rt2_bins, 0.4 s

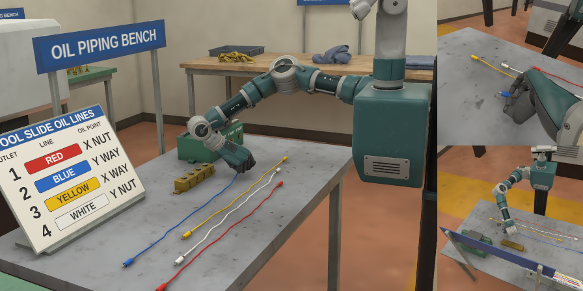R 532 -190 17, 5 -46 -89, -100 -7 -2, 1, tips 18 35 106, 19 57 108, 6 45 63, -10 42 57, -22 41 51. Base. Camera -113 1278 619, 42 -85 -31, -90 -43 -5

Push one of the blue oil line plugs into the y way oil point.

0 139 84 152 132 115 200 255 128 128 128 128 128 128 128 128 129 128 128 129 128 128 129 128 128 128
